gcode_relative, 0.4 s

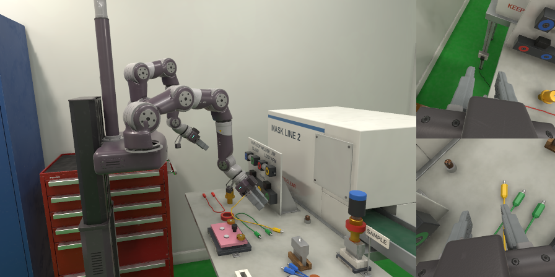R 517 -155 87, 54 -45 -71, -64 -77 1, 47. L 378 319 237, 73 14 -67, 19 -98 0, 34. Base. Camera 69 -1228 594, 21 96 -19, 98 -22 -3

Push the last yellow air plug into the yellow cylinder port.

T1 G91 G1 X8.2 Y-45.1 Z-24.4 A-1.4 B-1.5 C-12.0 S47.4
T2 G91 G1 X-0.3 Y-0.3 Z0.2
